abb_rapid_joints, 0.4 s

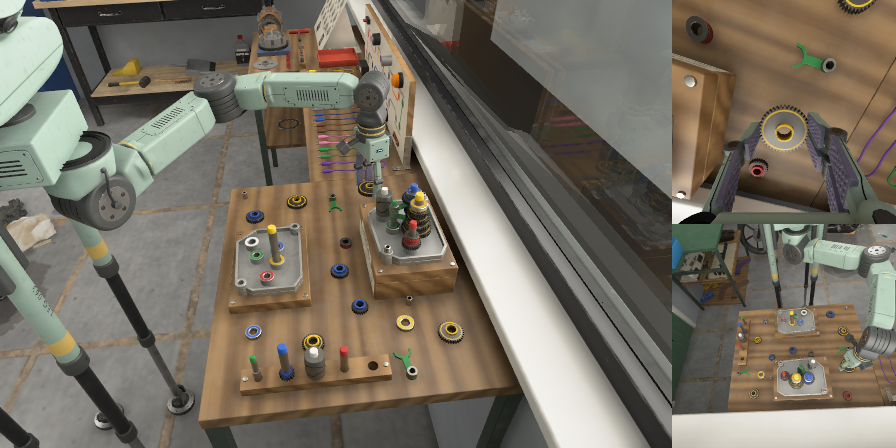R joints -55 99 87 80 82 95 139, 800 147 66, 0 1 -100, -26 96 0, 57. Torso joints 618. Base. Camera 602 -745 708, 9 76 -65, 99 -15 -3
MoveAbsJ [-54.6,99.4,86.9,79.5,81.7,94.6,139.1], vmax, fine, tool0;
g_MoveTo 56.9;
Set_torso [618.1];
Set_base [0.0,0.0,0.0];

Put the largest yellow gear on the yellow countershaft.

MoveAbsJ [-62.1,103.3,81.2,96.9,75.7,97.1,126.8], vmax, fine, tool0;
g_MoveTo 47.3;
Set_base [-0.1,0.0,0.0];
